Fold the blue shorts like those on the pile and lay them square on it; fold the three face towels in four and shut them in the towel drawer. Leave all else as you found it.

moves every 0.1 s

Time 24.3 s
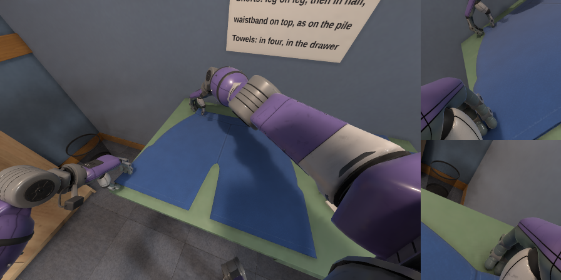C549 R487617403502600499423502563040t515520624i521574625m504575625r488575622e527551323 L426617309502600506467506406041t516481624i522425625m504425625r488425622e398581213 E474549

L500504500i500501500
Rt500499501
hold
hold
R500503500 L500504500498500501500
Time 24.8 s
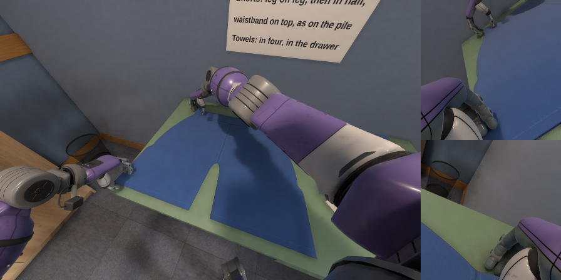C549 R486617403502600499423502563040t515520624i521574625m504575625r488575622e527551323 L426617309502600506467506406040t516480624i521426625m504425625r488425622e398581213 E474549

Re504505500 L500503501495500502500
Lt499501501
Lt499501501
hold
hold
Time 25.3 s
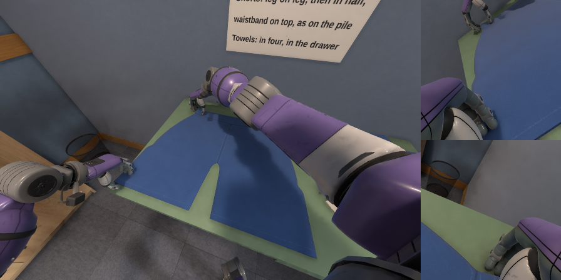C549 R486616403502600499423503563040t515520624i521574625m504575625r488575622e528552323 L426617309500600502467502406039t515480625i521426625m504426625r488425622e398580215 E474549

R501503500t500502500i500498500m500497500r500497500e509508499 L500503501t500496499i499502500m500502500r500503500
R503503498t500505500i500495500m500495500r500495500e516515501 L501503502t500494499i500504500m500504500r500505500
R503503498m500495500r500495500e516514499 L501503503i500504500m500504500r500505500
R503503498t500504500i500495500m500495500r500495500 L501502503i500504500m500504500r500505500
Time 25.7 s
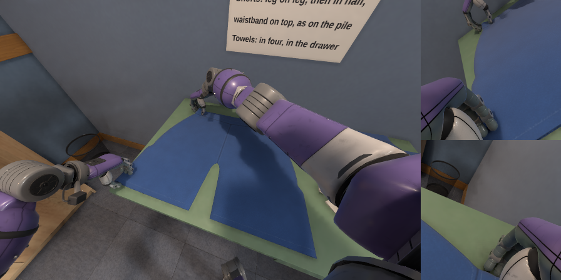C549 R487617403502600499423502563032t515523624i521570625m504571625r488571622e532556323 L426617310500600502467502406032t515476624i521429625m504429625r488429622e398581216 E474549

R503503498t500504500i500495500m500495500r500495500 L501502503t500497500i500504500m500504500r500505500
R503503498m500495500r500495500 L501502503i500504500m500504500r500505500
R503503498t500503500i500495500m500495500r500495500 L501502503t500497500i500504500m500504500r500505500
R503503498t500503500i500495500m500495500r500495500 L501502503t500497500i500504500m500504500r500505500
